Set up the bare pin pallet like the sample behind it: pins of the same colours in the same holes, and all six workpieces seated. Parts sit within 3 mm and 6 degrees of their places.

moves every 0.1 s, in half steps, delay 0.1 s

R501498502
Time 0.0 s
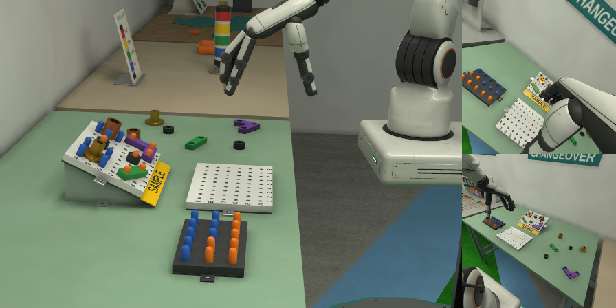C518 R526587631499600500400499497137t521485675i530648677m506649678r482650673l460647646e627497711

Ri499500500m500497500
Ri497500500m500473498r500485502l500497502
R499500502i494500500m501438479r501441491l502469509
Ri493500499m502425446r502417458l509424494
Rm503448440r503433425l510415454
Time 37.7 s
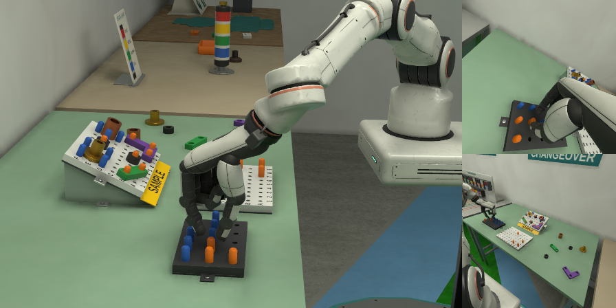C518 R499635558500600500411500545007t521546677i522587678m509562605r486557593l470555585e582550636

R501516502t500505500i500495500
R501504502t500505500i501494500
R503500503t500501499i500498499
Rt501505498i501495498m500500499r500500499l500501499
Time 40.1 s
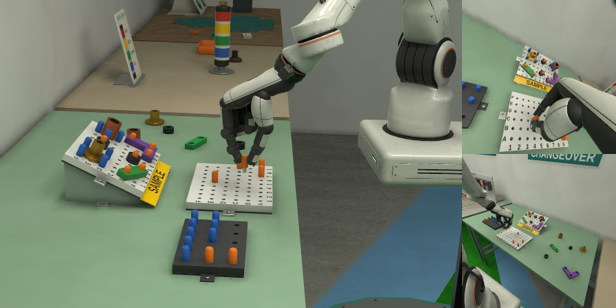C518 R515624634499600499411500545001t521551676i523581678m510564589r485561580l469559572e605501687

R514536571
R510540545
R504538520
R502526507
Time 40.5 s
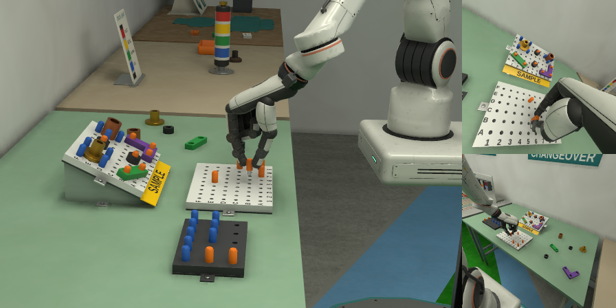C518 R517632644500600499411500545001t521551676i523581678m510564589r485561580l469559572e605500689

R499510502
hold
hold
R502502501
R502504501
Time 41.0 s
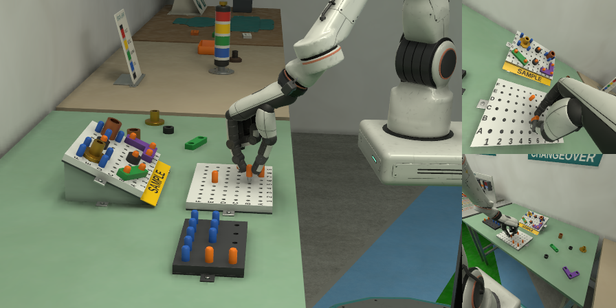C518 R517634645500600500411500545001t521551676i523581678m510564589r485561580l469559572e604500688

R502506501
R500506500
R499508502
R499508502
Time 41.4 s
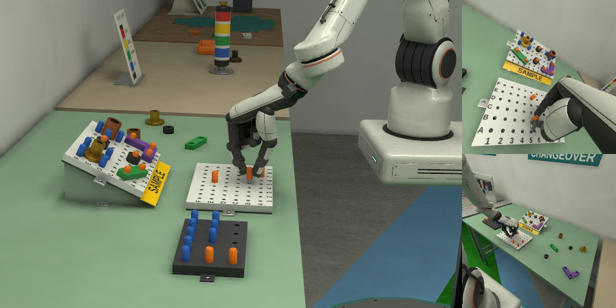C518 R517636644500600500411500545001t521551676i523581678m510564589r485561580l469559572e603501687

hold
R501500502
hold
hold
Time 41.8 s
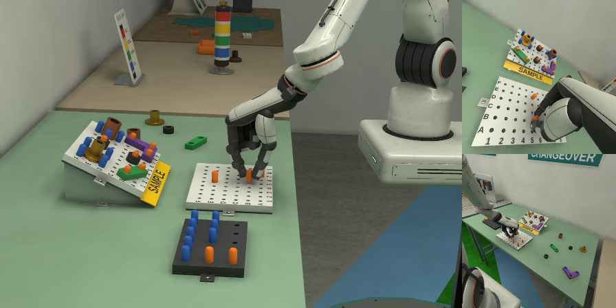C518 R517637644500600500411500545001t521551676i523581678m510564589r485561580l469559572e603501687

R501502502
R501506502t501507498i501494498
R501508502t500502499i500498499
R501506502t500499500i500501500
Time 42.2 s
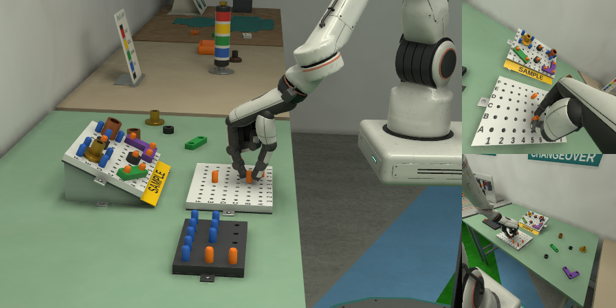C518 R517637644500600500411500545001t521551676i523581678m510564589r485561580l469559572e602501686

Rt500499500i500501500
R499496502t500498500i500502500
R499482502t500498500i499503500
R501464498500498500500t500498500
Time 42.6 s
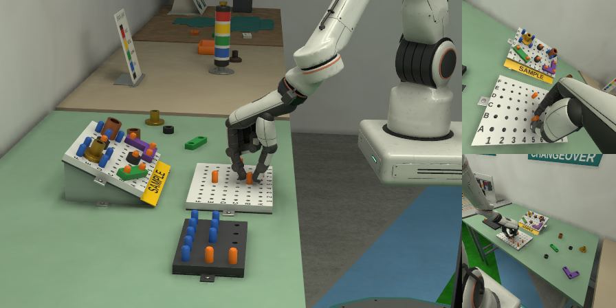C518 R517638644500600500411500545004t521548676i523583678m510564589r485561580l469559572e602501686

R499446477500492500500m500500503r500499502l500499502
R496440449500486500500i500501500m499498510r500500505l501497508
R494456421500480500500i500501500m499499507r501498505l500499506
R490480405501478498500m500497507r501496506l500499503
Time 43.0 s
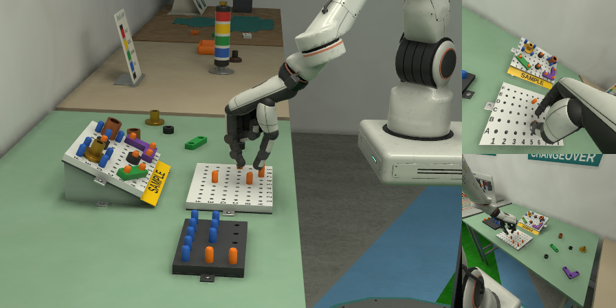C518 R517628639499600500408499540007t521547676i522586678m510563593r485560582l469557575e606500689

R489494395499478498500m500498506r500497506l501498504
R490498393498478499500r500498505l502498504
R491500395498476501500m500500503l501499504
R491498397498476501500m500501503r500500503
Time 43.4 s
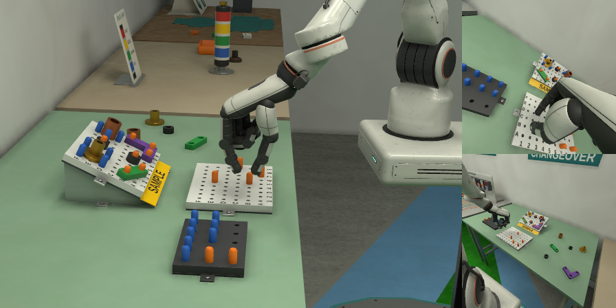C518 R514626614500600501403500523006t521547676i522587678m509560602r486556591l470555582e600504677

R491498395498476499500l500500502
R490498393496476499500m499501502
R489500395496478501500m499501501r500501501
R489498395498478501500
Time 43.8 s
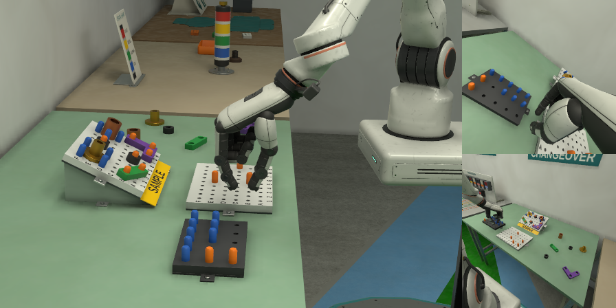C518 R513626594501600501400501507006t521547676i522587678m509561605r486556593l470555584e597509669

R491498391498476501500
R490498393496476501500
R492500393496476501500
R491504397498476501500
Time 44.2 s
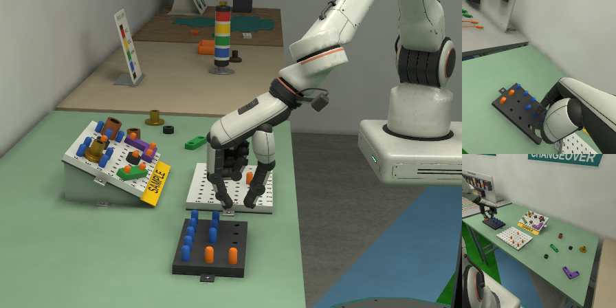C518 R510626568501600501401501488006t521547676i522587678m509562605r486557594l470555585e591520655

R492510408498476501500
R492518427496478501500
R495524453496482501500
R498528479496488501500
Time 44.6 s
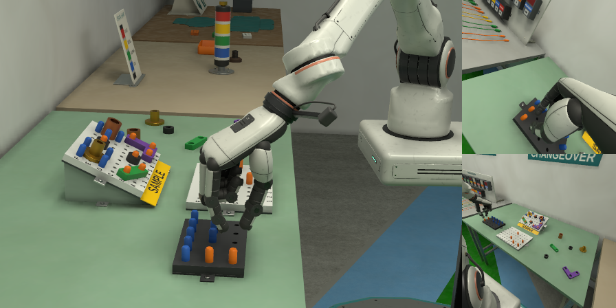C518 R508629549500600502404501472006t521547676i522587678m509562605r486557594l470555585e588530647

R500518494496494501500
hold
hold
hold
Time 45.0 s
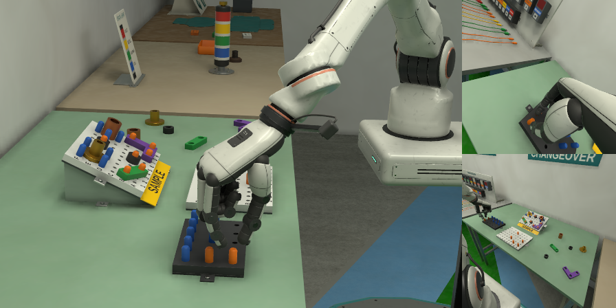C518 R508632547500600500405500468006t521547676i522587678m509562605r486557594l470555585e587531646

R501514502
R501530502t501502500i501497500
R502530501t500504500i501495500
R502518501i501495500
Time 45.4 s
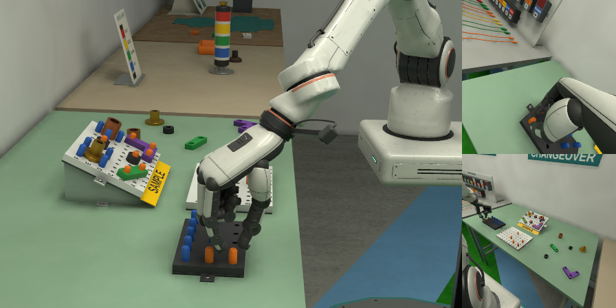C518 R508635547500600500405500468006t521547676i523586678m509562605r486557594l470555585e587532646

Rt500504500i500495500
Rt500501500i499499500
Rt501504499i500495498m500500498r500500498l500501499
R501496502t501508497i501492497m501500495r500500496l501501496
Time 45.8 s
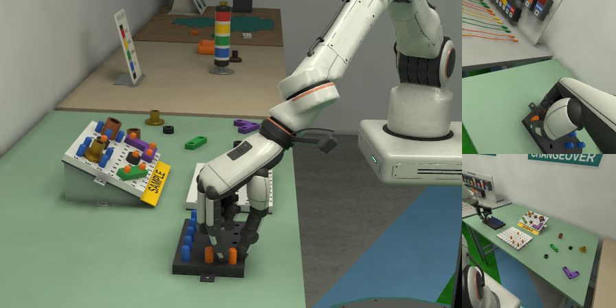C518 R508638547500600500405500468001t521550677i523582679m508562605r486557594l470555585e586532645

R501480502r500500496
R501458504t501509498i501492498m500500495r500500496l501501496
R503434520500502500500m500500496r500500496l501501496
R505428541500504500500m500500496r500500496
